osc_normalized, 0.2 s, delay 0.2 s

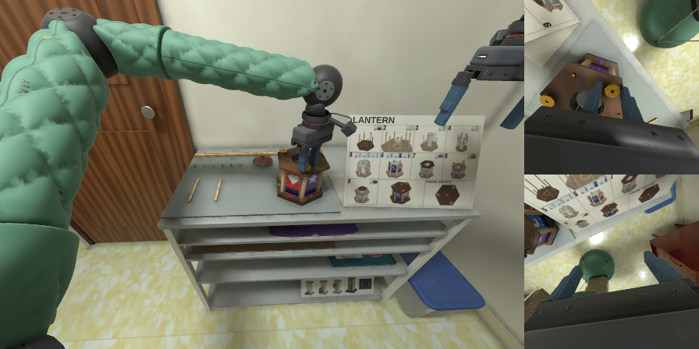R 561 -356 320, 0 0 -100, 0 -100 0, 110. L 597 -49 159, 0 0 -100, -70 71 0, 33. Base. Camera 146 11 440, 80 13 -59, 16 -99 0

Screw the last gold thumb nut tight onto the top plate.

[0.000, 0.000, 0.000, 0.000, 0.000, 0.000, -1.00, 0.000, 0.000, 0.005, 0.007, 0.002, 0.014, 0.41, 0.000, 0.000, 0.000]
